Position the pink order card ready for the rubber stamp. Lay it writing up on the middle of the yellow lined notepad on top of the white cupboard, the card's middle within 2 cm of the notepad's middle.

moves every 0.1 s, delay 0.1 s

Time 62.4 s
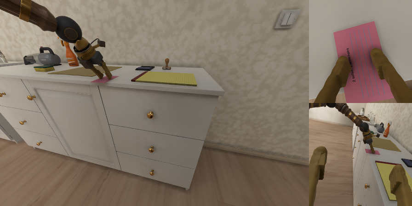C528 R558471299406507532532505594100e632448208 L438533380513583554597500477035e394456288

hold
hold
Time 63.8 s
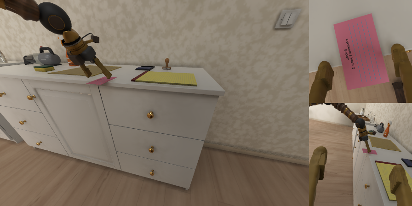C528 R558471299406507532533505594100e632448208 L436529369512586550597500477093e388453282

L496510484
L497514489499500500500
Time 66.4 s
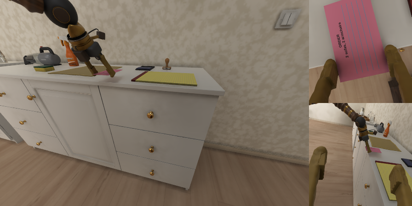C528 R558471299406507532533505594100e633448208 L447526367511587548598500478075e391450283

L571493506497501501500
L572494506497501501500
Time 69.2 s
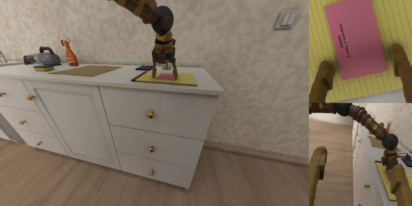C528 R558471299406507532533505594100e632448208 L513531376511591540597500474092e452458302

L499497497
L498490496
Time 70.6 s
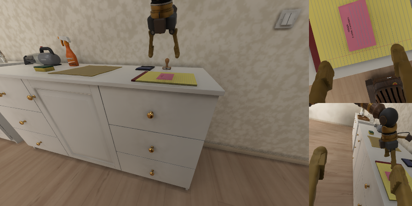C528 R558471299406507532533505594100e632448208 L510508365511591540597500474092e442441297

hold
hold
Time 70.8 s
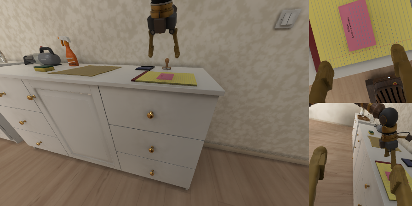C528 R558471299406507532533505594100e632448208 L510508365511591540597500474092e442441297

L499499498
hold
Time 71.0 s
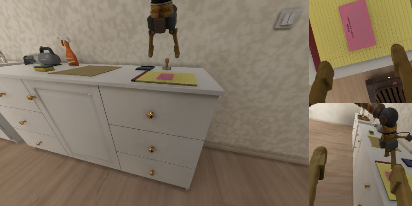C528 R558471299406507532533505594100e632448208 L510508365511591540597500474092e442441297

hold
hold
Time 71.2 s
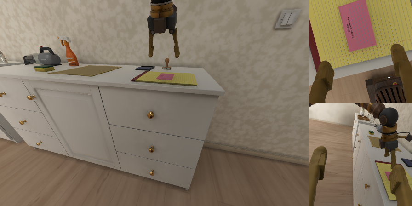C528 R558471299406507532533505594100e632448208 L510508365511591540597500474092e442441297

hold
hold
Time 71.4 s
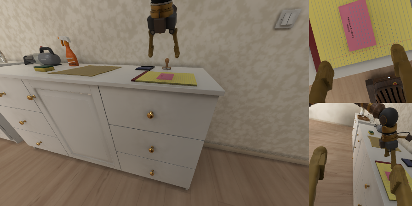C528 R558471299406507532533505594100e632448208 L510508365511591540597500474092e442441297

hold
hold
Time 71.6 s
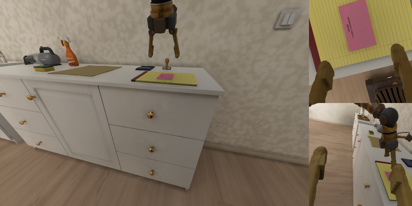C528 R558471299406507532533505594100e632448208 L510508365511591540597500474092e442441297

hold
hold
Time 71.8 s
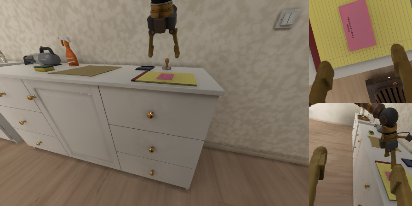C528 R558471299406507532533505594100e632448208 L510508365511591540597500474092e442441297

done
